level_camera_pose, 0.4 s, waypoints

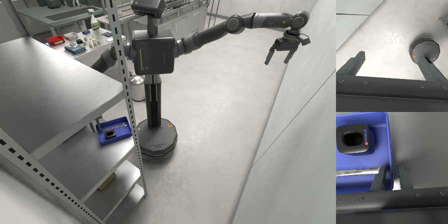R -422 829 646, 18 91 -38, -91 1 -42, 26. L 616 432 836, 0 100 0, -98 0 -18, 110. Camera 1810, 2 71 70, 100 -3 0
R395707412518591462409501458026 L654608459500600500402500482110

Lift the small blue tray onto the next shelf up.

R394707411
